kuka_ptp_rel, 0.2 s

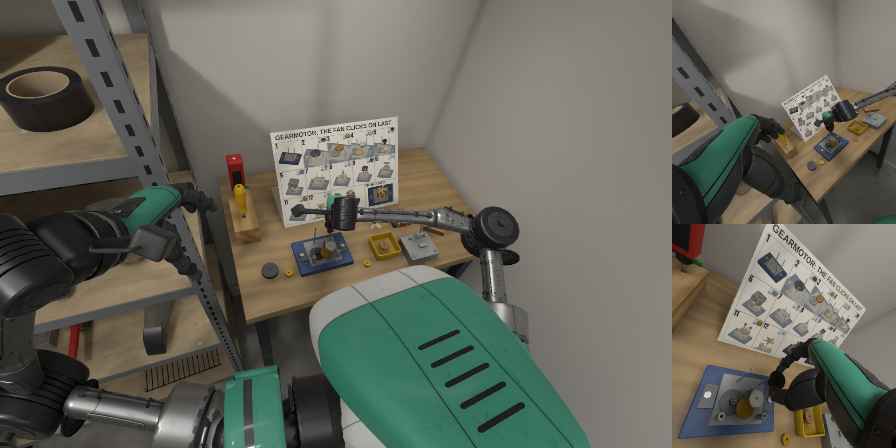R joints 111 26 -89 107 60 -95 91, 522 -20 140, 7 -3 -100, 97 -22 8, 51, tips 20 30 125, 23 67 127, 4 123 122, -14 121 116, -33 115 95. L joints 120 71 -28 112 115 -110 52, 276 254 458, 14 -36 -92, -96 17 -21, 90, tips 15 6 124, 21 -99 125, 4 -100 125, -12 -100 122, -28 -100 105. Torso joints 213. Base. Camera -24 163 850, 60 -21 -77, -21 -97 11

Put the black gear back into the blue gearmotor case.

R: PTP_REL {A1 -0.88, A2 -1.60, A3 -0.76, A4 -0.68, A5 -1.20, A6 -0.45, A7 1.99}
R: GRIP(35.6)
L: PTP_REL {A1 0.01, A2 -0.05, A3 -0.03, A4 0.00, A5 -0.04, A6 0.00, A7 0.02}
L: GRIP(90.3)
